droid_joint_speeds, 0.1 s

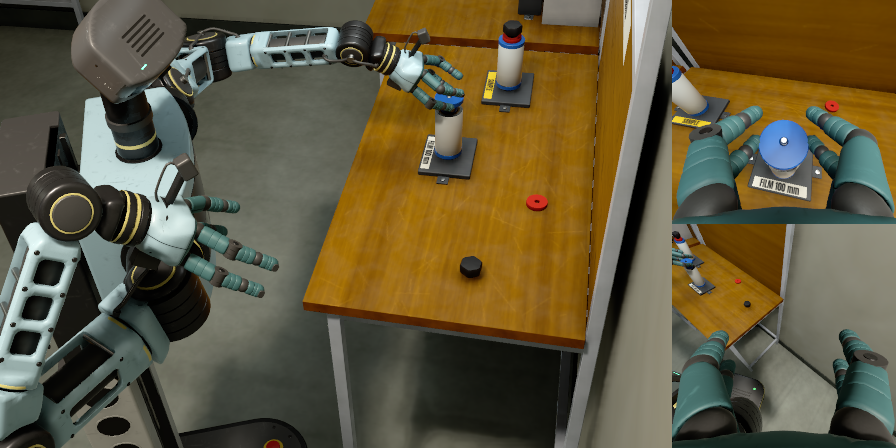R joints 99 136 -9 137 -28 91 -79, 182 -282 447, 77 15 -62, 27 -96 11, 112, tips 19 -66 131, 19 66 131, -19 66 131, -19 -66 131. L joints 32 68 -29 103 -120 40 -75, 625 349 175, 83 -20 -51, -23 -97 0, 44, tips 19 30 131, 19 -30 131, -19 -33 131, -19 33 131. Torso joints 699. Base. Camera 220 -1033 1156, 8 73 -68, 98 -17 -7

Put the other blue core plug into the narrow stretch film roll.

[-0.01, 0.00, 0.00, 0.00, 0.00, 0.00, 0.00, 0.00, 0.000, 0.000, 0.000, 0.000, 0.000, 0.000, 0.000, 0.000, 0.000, 0.000, 0.000, 0.000, -0.02, -0.01, -0.01, -0.01, -0.02, -0.03, 0.00, 0.48, 0.000, 0.089, 0.000, 0.000, -0.088, 0.000, 0.000, -0.080, 0.030, 0.000, 0.080, 0.030, 0.000, 0.000, 0.000, 0.00]
